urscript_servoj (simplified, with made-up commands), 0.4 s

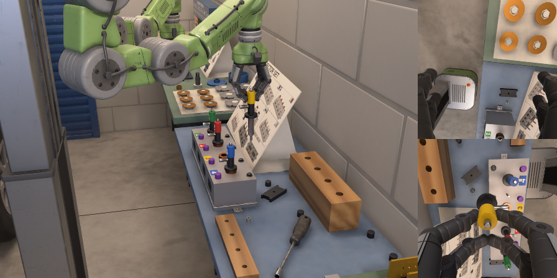R joints -33 -9 82 43 113 156 -34, 448 43 290, 1 0 -100, -100 0 -1, 16, tips 19 -16 146, 18 16 146, -18 6 142, -18 -5 142. L joints 60 -8 76 45 119 149 -116, 300 583 258, 0 0 -100, 100 9 0, 126, tips 18 74 147, 18 -74 147, -18 -74 147, -18 74 147. Torso joints 833. Base. Camera 131 -1096 682, 16 90 -41, 98 -18 -2
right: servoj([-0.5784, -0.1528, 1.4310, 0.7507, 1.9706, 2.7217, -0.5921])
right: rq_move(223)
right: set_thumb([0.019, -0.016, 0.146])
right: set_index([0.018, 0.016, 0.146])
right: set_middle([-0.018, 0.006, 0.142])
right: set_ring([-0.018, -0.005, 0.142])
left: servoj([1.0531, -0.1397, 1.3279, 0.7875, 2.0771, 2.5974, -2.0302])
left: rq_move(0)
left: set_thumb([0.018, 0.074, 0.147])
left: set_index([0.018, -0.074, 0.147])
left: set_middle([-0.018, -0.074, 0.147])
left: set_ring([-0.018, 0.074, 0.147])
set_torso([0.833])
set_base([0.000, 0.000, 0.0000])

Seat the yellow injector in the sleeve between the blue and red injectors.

right: servoj([-0.7587, -0.1500, 1.2318, 0.9225, 2.0278, 2.6623, -0.3582])
right: rq_move(253)
right: set_thumb([0.019, 0.001, 0.139])
right: set_index([0.020, -0.008, 0.135])
right: set_middle([-0.018, -0.007, 0.136])
right: set_ring([-0.018, 0.007, 0.136])
left: servoj([1.0528, -0.1410, 1.3282, 0.7888, 2.0775, 2.5974, -2.0299])
set_base([0.000, 0.000, -0.0003])
